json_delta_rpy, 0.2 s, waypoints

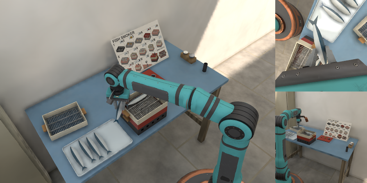R 549 369 1002, 0 1 -100, 51 86 1, 30. Base. Camera -237 556 1933, 65 -24 -72, -38 -92 -3

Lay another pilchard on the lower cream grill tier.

{"arm": {"position": {"x": 12.9, "y": -51.1, "z": 11.6}, "rotation": {"roll": -0.6, "pitch": 0.0, "yaw": -13.0}, "grip": 0.26}, "base": {"forward": -0.1, "left": 0.2, "turn_left": 0.0}}
